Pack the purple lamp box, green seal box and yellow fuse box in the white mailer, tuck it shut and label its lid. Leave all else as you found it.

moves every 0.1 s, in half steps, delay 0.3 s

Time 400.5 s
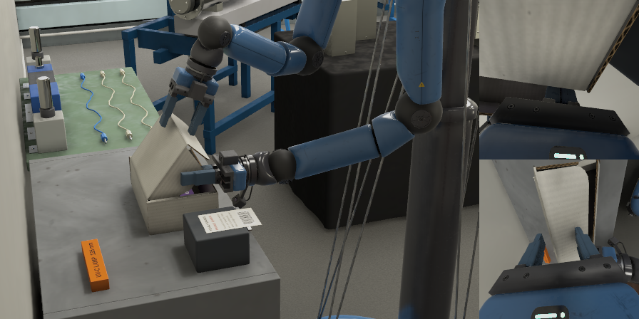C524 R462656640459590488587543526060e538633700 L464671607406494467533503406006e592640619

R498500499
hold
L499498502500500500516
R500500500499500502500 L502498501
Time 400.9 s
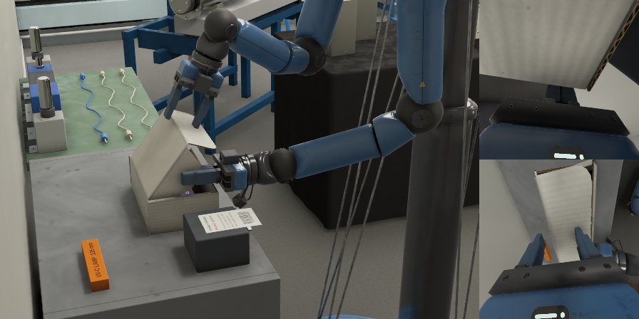C524 R463653641459590488586543526060e538633700 L465671607406495467533503406006e592640619

hold
hold
hold
hold
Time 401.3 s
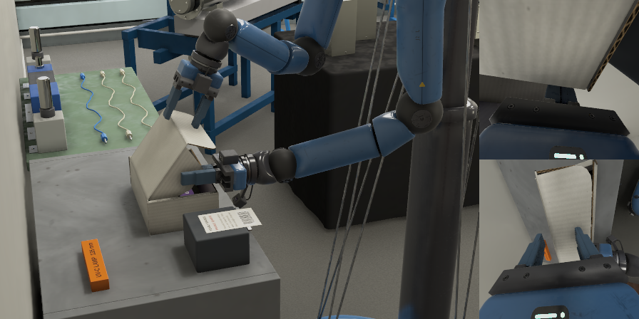C524 R463653641458590488586543526060e539633700 L465671607406495467533503406010e592640619

L506502502
L536502512
L570500524
L584490528496504494500
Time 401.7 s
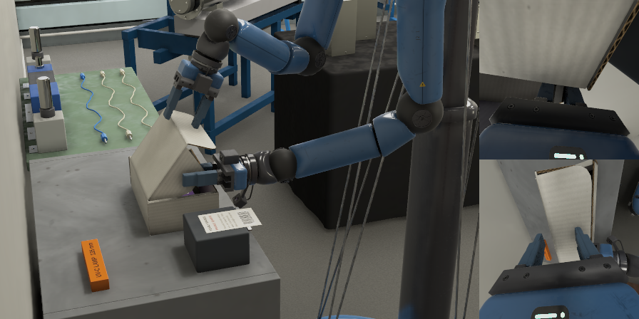C524 R463653641458590488586544526060e539633700 L465671607406495467533503406022e593640619

L585474524490508487500
L573450521485510483500
L556430516482510482500
L526422506480504485500
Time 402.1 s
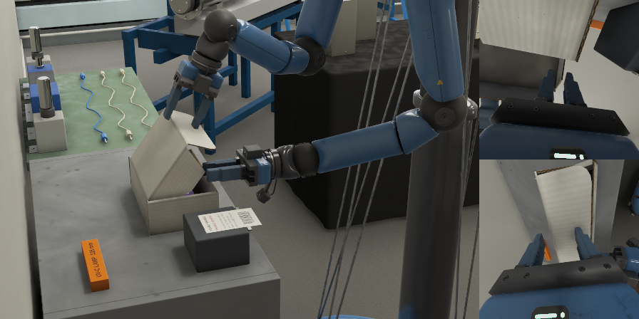C524 R463653641458590488586544526060e539633700 L482669613405499470530498405022e609636614

L496420494480498490540
L464426481482490491540
L443436470482484491540
L426450463484482487540
